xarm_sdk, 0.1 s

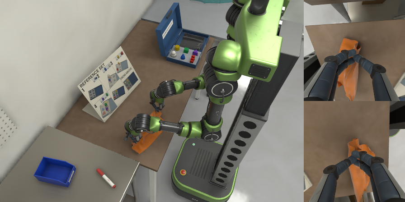R 401 83 99, -1 0 -100, -99 14 1, 0, tips 0 -3 144, 12 2 145, -12 2 146. L 435 332 99, -1 0 -100, 99 -15 -1, 0, tips 0 6 146, 12 -4 146, -12 -5 147. Base. Camera 48 952 1363, 25 -57 -78, -92 -40 -1
right.set_servo_cartesian([400.6, 82.7, 99.1, 179.6, -0.1, -98.3])
right.set_gripper_position(0)
right.move_thumb(0.0, -2.7, 143.8)
right.move_index(11.5, 1.8, 145.3)
right.move_middle(-11.5, 2.0, 146.1)
left.set_servo_cartesian([435.4, 331.8, 99.3, -179.2, 0.2, 81.6])
left.set_gripper_position(0)
left.move_thumb(0.0, 6.0, 145.7)
left.move_index(11.5, -4.1, 146.4)
left.move_middle(-11.5, -4.9, 147.2)
base.move(0.0, 0.0, 0.0)

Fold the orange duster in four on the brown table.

right.set_servo_cartesian([439.9, 77.1, 64.0, 180.0, 0.1, -98.3])
right.move_thumb(0.0, 15.1, 133.8)
right.move_index(11.5, -12.1, 138.4)
right.move_middle(-11.5, -13.4, 138.2)
left.set_servo_cartesian([474.1, 326.0, 63.8, -179.6, 0.1, 81.7])
left.move_thumb(0.0, -16.6, 132.7)
left.move_index(11.5, 12.5, 138.6)
left.move_middle(-11.5, 13.7, 138.0)
base.move(0.0, -0.2, 0.0)
